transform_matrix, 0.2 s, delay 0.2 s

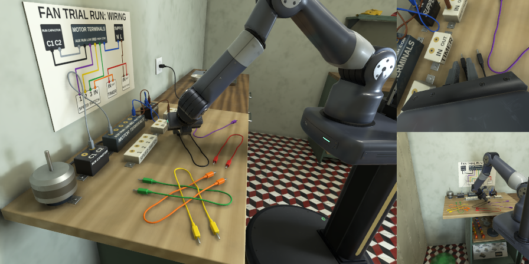R 621 -94 23, 15 -69 -71, -98 -22 0, 19. Base. Camera 649 649 388, -12 -89 -44, -99 10 6
matrix: 0.155 -0.976 0.152 0.621 -0.692 -0.217 -0.689 -0.094 0.705 0.002 -0.709 0.023; gripper: 0.019
base: 0.000 0.000 0.000

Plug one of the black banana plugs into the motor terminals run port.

matrix: 0.155 -0.976 0.154 0.621 -0.692 -0.219 -0.688 -0.095 0.705 0.000 -0.709 0.014
